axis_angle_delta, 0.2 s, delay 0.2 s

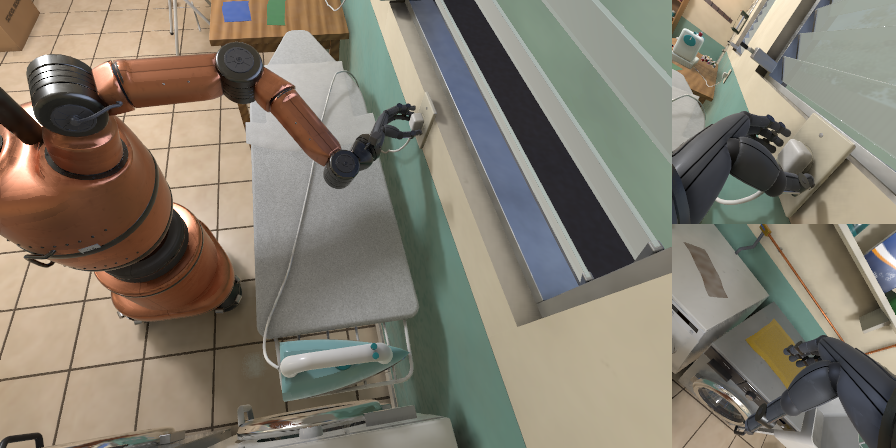R 489 77 1233, 0 0 -100, 100 0 0, 81, tips 13 -10 103, 18 89 104, 3 90 105, -11 90 102. L 68 871 1080, 0 100 0, 100 0 -6, 53, tips 14 -6 104, 21 -72 105, 3 -71 105, -10 -70 102. Camera 600 586 1628, -46 10 -88, 15 99 4

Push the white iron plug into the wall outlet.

left position: 0.0 -2.2 0.1; gripper: 5.1; thumb: -0.1 -0.1 0.0; index: -0.3 0.1 0.0; middle: 0.0 0.0 0.0; ring: 0.0 -0.2 0.0
